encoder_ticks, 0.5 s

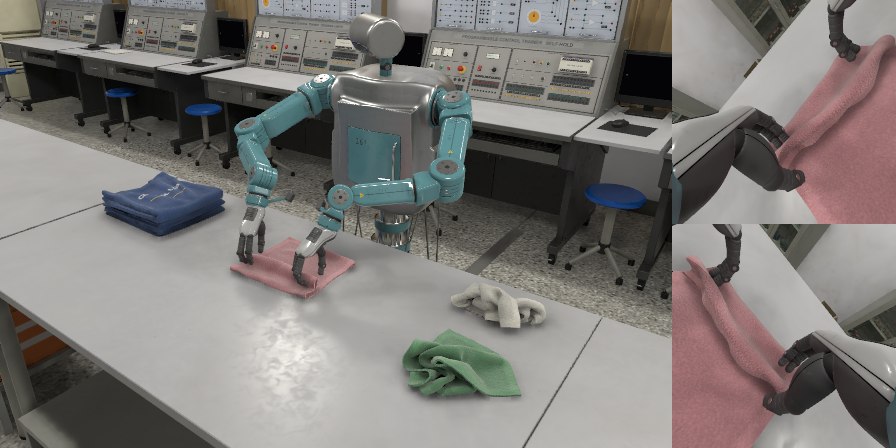R joints 76 24 -84 79 45 -59 51, 607 -94 835, -5 -1 -100, 97 22 -6, 48, tips 15 15 124, 21 78 126, 4 78 125. L joints 74 26 -80 80 44 -61 49, 606 109 835, -6 1 -100, -98 20 6, 48, tips 15 -15 124, 21 -79 125, 4 -78 125. Torso joints 287. Base. Camera 1632 934 1598, -73 -53 -42, -59 81 0
2909,2322,1097,2944,2556,1372,2625,48,15,15,124,21,78,126,4,78,125,2885,2344,1133,2956,2546,1359,2606,48,15,-15,124,21,-79,125,4,-78,125,287,0,0,2048

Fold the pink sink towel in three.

2910,2387,1106,3108,2516,1300,2700,48,15,15,124,21,79,125,4,79,125,2893,2413,1126,3123,2508,1301,2692,48,15,-15,124,22,-78,125,4,-78,125,287,0,0,2048
